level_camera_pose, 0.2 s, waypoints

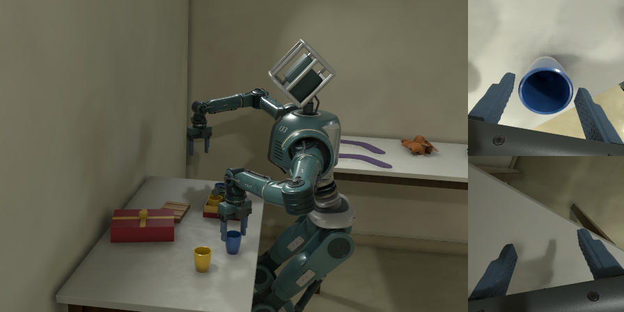R -132 687 2150, 1 100 0, 80 -1 60, 71. L 34 761 1476, 0 100 0, 80 0 60, 71. Base. Camera 829, 1 31 95, 100 -5 0
R467672787501600500580499560071 L508690619500600500580500560071 B500500500

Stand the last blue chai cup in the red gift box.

L508691619500600500580500560071
